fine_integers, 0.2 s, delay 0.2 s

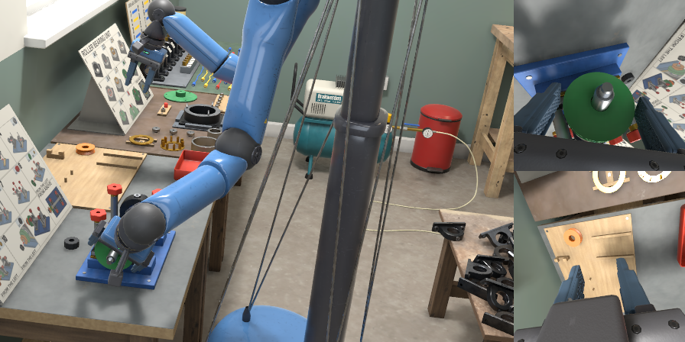R 535 -134 225, 27 5 -96, -95 -14 -28, 44. L 301 501 77, 50 -53 -68, 85 15 50, 94. Base. Camera -222 1614 832, 19 -89 -41, -96 -25 9
53513,-13379,22461,-22070,19021,-2624,4383,30063,50124,7698,16474,16407,-311,9360,0,0,0

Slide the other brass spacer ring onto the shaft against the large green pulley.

53509,-13413,22469,-22066,19018,-2619,4384,28909,52910,10333,15849,17676,-300,9360,3,9,-2
